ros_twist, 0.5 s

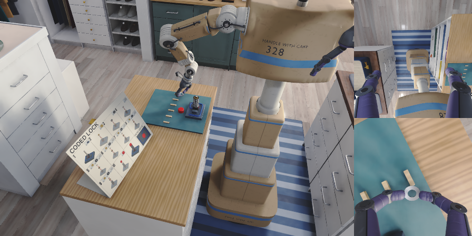R -115 -513 25, -12 -26 -96, -86 51 -3, 24, tips 0 -22 130, 0 18 131. L 396 82 616, 1 0 -100, 0 -100 0, 126, tips 0 75 146, 0 -74 147. Base. Camera 1119 -258 1062, -69 -16 -70, -22 98 -1

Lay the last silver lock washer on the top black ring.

right_twist: {linear: {x: 0.112, y: 0.101, z: 0.171}, angular: {x: 0.24, y: -0.10, z: 0.00}}
right_gripper: {position: 0.022}
right_thumb: {thumb_x: 0.000, thumb_y: 0.000, thumb_z: 0.000}
right_index: {index_x: 0.000, index_y: 0.000, index_z: 0.000}
left_twist: {linear: {x: 0.000, y: 0.000, z: 0.000}, angular: {x: 0.00, y: 0.00, z: 0.00}}
left_gripper: {position: 0.126}
left_thumb: {thumb_x: 0.000, thumb_y: 0.000, thumb_z: 0.000}
left_index: {index_x: 0.000, index_y: 0.000, index_z: 0.000}
cmd_vel: {linear: {x: 0.000, y: 0.000}, angular: {z: 0.000}}
